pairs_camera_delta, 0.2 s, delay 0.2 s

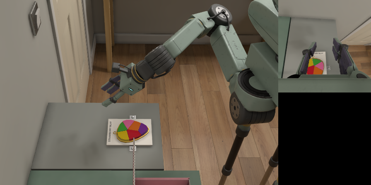R -106 10 1133, -68 44 59, 5 -77 63, 51. Base. Camera 942, 2 -73 -69

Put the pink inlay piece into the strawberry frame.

position x=-6 y=+0 z=+0 rotation rx=+0.8 ry=-3.1 rz=+3.0 | base forward=+0 left=+0 turn_left=+0.0
